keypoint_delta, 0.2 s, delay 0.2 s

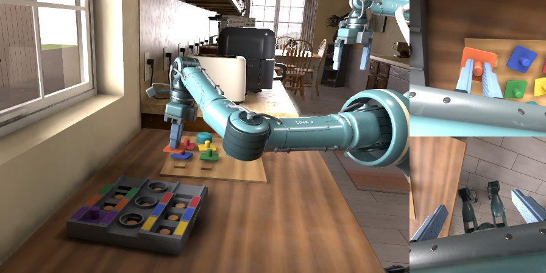R 498 118 1241, 0 100 0, 92 0 39, 110. L -69 323 961, -13 99 4, 26 -1 96, 17. Base. Camera 416, 1 30 95, 100 -4 0

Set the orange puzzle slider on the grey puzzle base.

R500500500 L447493426496500494500499502 B500500500
